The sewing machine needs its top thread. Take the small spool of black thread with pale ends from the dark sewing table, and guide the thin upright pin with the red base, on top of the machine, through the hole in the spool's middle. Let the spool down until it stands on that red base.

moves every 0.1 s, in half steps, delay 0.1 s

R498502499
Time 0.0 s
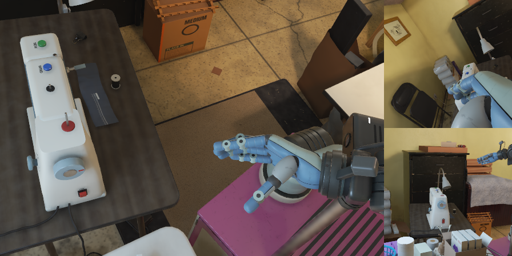C556 R531623307414534462464512593081t513490603i518589604m503590605r489590602l476588586e656677322

hold
Ri501500500r500491501l500498501
R499504502m501500500r500464495l502480506
Ri502500500m502500500r502447472l505455497
Rr502458456l506449473
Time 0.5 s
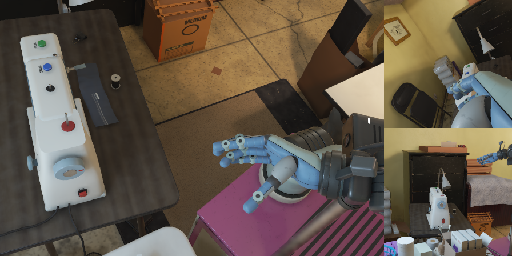C556 R531623307414534462464512593081t513490603i519589604m504590605r490551595l479564591e656677322

Rr502482464l503470461
Rl502491469
Rl500500489
Rt500501500i500499500m500499500r500501496l500500496
R507500501501502498500t500509501i500488501m500491500
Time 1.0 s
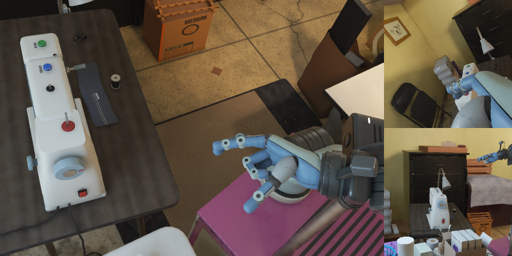C556 R531623307414534462464512593081t513490603i520588604m505589605r491533558l482532552e656677322

R520494501501506498500t500512501i500486501m500488500
R539486507503508497500t500507501i500494500m500488500r500500499
R559476517502510494500t500506500i500496500m500495500
R570468528502510488500t500503500i500499500m501500500
R577462545500508484500t500510500i500495500m500497500r500500499l501500499
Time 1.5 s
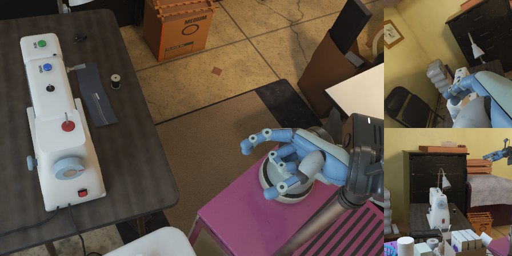C556 R544617311413539469472512595061t513502604i520575605m505577605r492534555l482532550e659677324

R565468566497504482500t500501500i500499500m500499500r500499500l501500500
R552476581497498479500t500508500i500496500m500495500r500500499l500500499
R530490594497496479500t500498500i500501500m500499500r500500501l500501500
R512506603497496479500
R497526600497498482500t500496500m500502500l500500501
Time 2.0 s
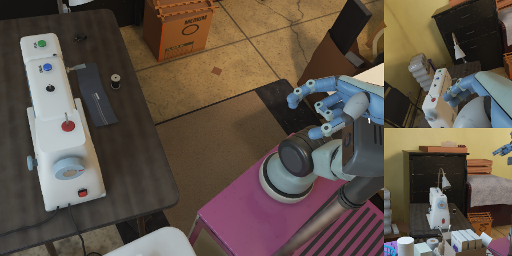C556 R556612333422553468474519595055t513506605i520574605m505574605r492534556l482533550e665667338

R482540598497498485500i500501500m500501500
R470550590499500489500
R464558582501502490500
R461564574502504491500
R456566573504504493500
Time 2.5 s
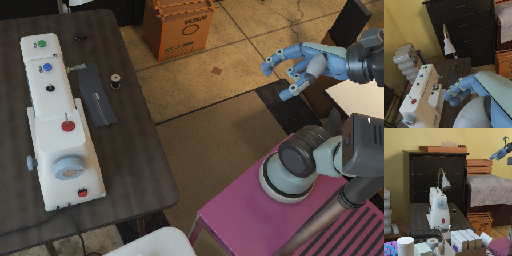C556 R549626357428561467477523595057t513504605i520574605m505575605r492534556l482533550e668664344

R456568567504504495500e495492509
R454572566504506495500e492492506
R455574565504506495500
R455572562503506497500
R454574560503506497500
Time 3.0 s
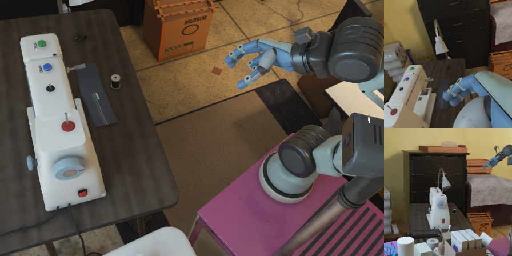C556 R538644376429565472482521596057t513504605i520574605m505575605r492534556l482533550e666663345

R454574560505506497500
R454574560505506497500
R452576562504506498500
R452576559504506498500
R454576558503506497500
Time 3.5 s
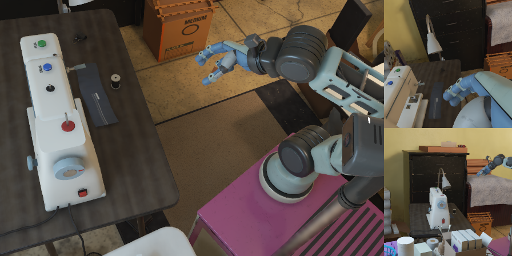C556 R525664393429567479487517598057t513504605i520574605m505575605r492534556l482533550e659660345

R454574558503504497500
R454576560504504498500
R454578560504506498500
R455576556504506498500
R456576557504506495500
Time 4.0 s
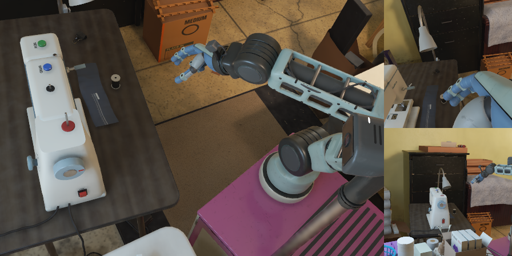C556 R513684409430570484492515599057t513504605i520574605m505575605r492534556l482533550e645654349

R458578559504506495500
R459580560503506497500
R461578561504504498500
R462580563504504498500
R464580561503504500500
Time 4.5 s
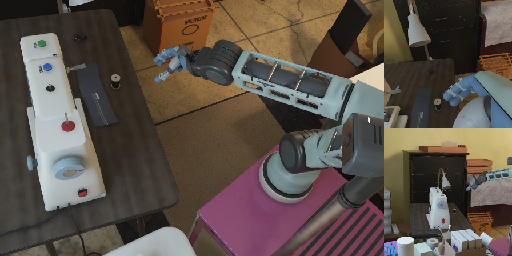C556 R502705426432572489497512599057t513504605i520574605m505575605r492534556l482533550e626649356

R465578560503504500500
R465582560504504501500
R466584558504504501500
R469584558506504502500
R471584559506504502500
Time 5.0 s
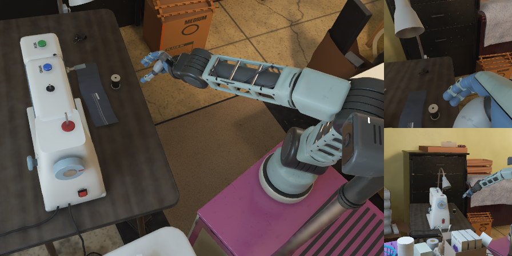C556 R493727442431572494500508600057t513504605i520574605m505575605r492534556l482533550e603649362

R471586559506504502500
R472588558506504502500
R472588558507504504500
R473582556506504505500
R475574547505502504500e414536521
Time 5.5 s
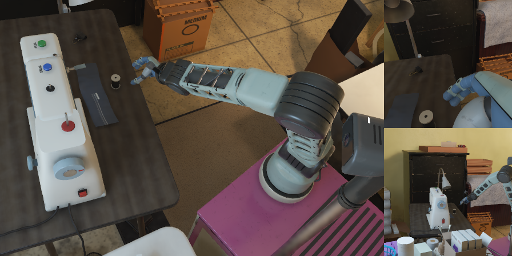C556 R486749458428570501503503600057t513504605i520574605m506575605r492534556l482533550e575657369

R479560537505502504500e430534514
R485542527e453526509
R493524515502500501500e478512507
R496510505e496502502
R500504500e504496501
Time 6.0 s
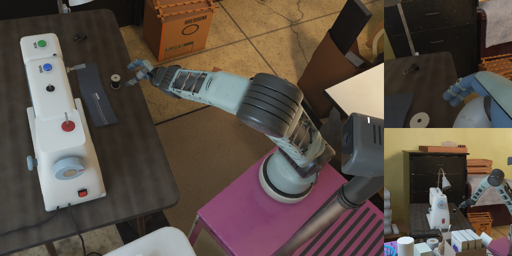C556 R482759464427568503504500600057t513504605i520574605m505575605r492534556l482533550e562663371

Re507494501
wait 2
R498502499i500499500m500499500
R496506502t500504500i500495500m500495500
R492512503
R485520505t500504500i500496500m500496500
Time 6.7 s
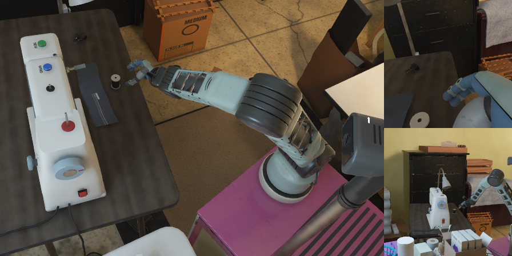C556 R482760465427568503504500600053t513506605i520571605m505572605r492534556l482533550e561664372

R478528507r500500499
R472536508t500510499i500495500m500495499r500500498l501500498
R466540506t500502500i500499500m500498500r500500499l501500500
R468538504t500499500i500501500m500501500
R472530502r500500501
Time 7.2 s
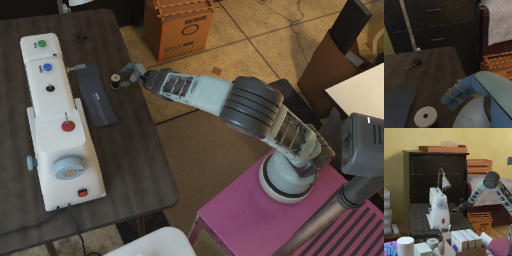C556 R475768467427568502504500600042t513513604i520567605m505567605r492534555l482533550e551672373

R479520500
R487514500
R494508500
hold
hold
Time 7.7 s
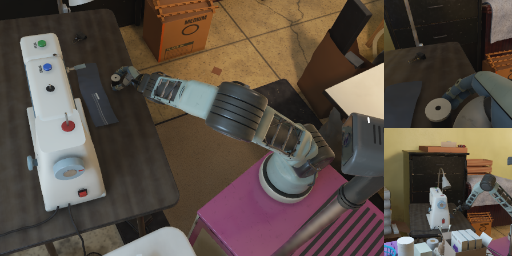C556 R471772467427568503504501600046t513510605i520569605m505569605r492534556l482533550e548675373

hold
Rt500505500i500495500m500495500
hold
Rt500505500i500495500m500495500
Rt500504500i500495500m500495500
Rt500504500i500495500m500495500
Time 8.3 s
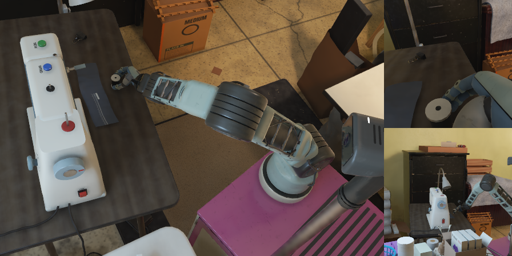C556 R471772467427568502504501600034t513515605i520562605m505563605r492534556l482533550e548675373

Rt500504500i500495500m500495500
Rt500504500i500495500m500495500
Rt500505500i500494500m500495500
Rt500500499i500499500m500495500
Rt500505499i500497499m500499499
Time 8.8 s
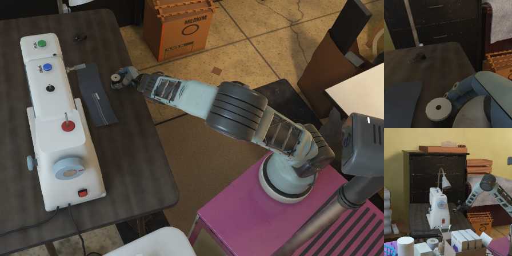C556 R471772467427568502504501600026t513518605i520557606m506556606r492534556l482533550e548675373

Rt501513497i499495498m500497498r500500498l500500498
Rt501520495i499492497m499494497
Rt502519495i499491498m499492497r500500497
Rl501500498
Rr500500498
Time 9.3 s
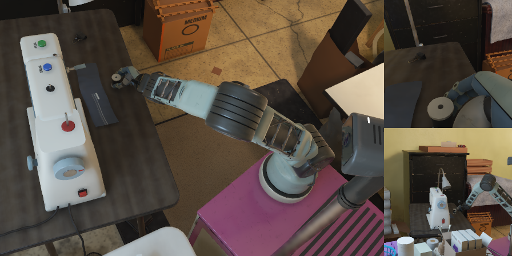C556 R471772467427568502504501600024t513520604i520557605m505556605r492534553l482533548e548675373

Ri498490497r500500498l501500498
Rr500500498l500500498
hold
Rr500500498l500500498
hold
R498504499
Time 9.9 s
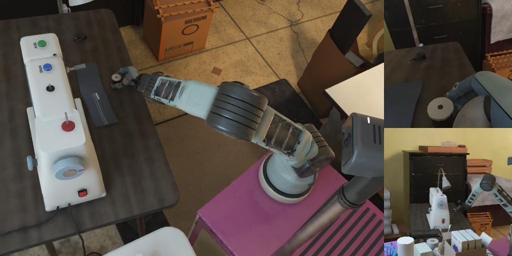C556 R471772467427568502504501600023t513520604i520556605m505556605r492533549l482533545e548675373

Rt501518495r500501498l500501499
hold
hold
R500488500
R501472498
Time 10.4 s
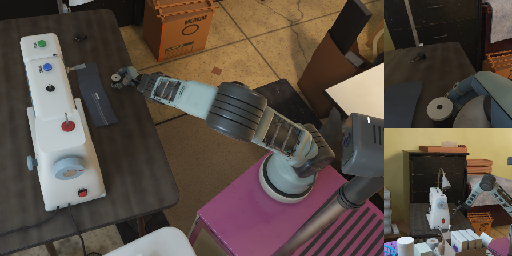C556 R471771467427568503504500600023t513520604i520556605m505556605r492534548l482534544e548674373

R500448497r499501499l500501499
R499426492500498500500
R497412482500496500500
R496406471501494498500
R495406456501490498500
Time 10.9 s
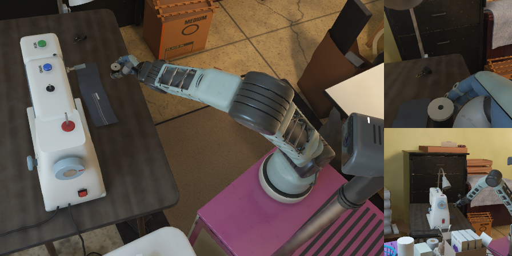C556 R470751463427569501501500600023t512520604i520556605m505556605r491535547l482535543e563662373

R496412446500488500500
R494414439500486500500
R492418435500484500500
R493420431500484500500
R495424432500484500500
